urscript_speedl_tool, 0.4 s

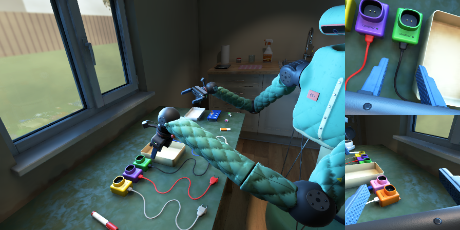R 71 400 1186, -84 7 -53, -53 -31 79, 110. L -120 490 707, -38 90 22, 45 -3 90, 45. Camera 603, -4 40 92, 100 9 0

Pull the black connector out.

speedl(in_tool([0.000, 0.001, -0.001, 0.00, 0.00, 0.00]), a=5) # right
rq_move(0) # right
speedl(in_tool([0.006, 0.005, 0.040, 0.05, -0.06, -0.01]), a=5) # left
rq_move(151) # left
